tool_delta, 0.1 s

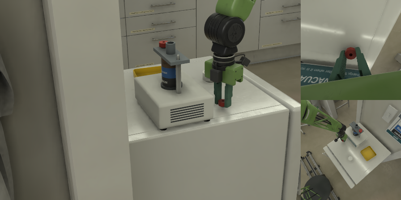R 197 617 1279, 0 100 0, 69 0 -73, 27. Base. Camera 627, -2 42 91, 100 4 0

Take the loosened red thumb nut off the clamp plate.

R500500501500500500490 B500500500
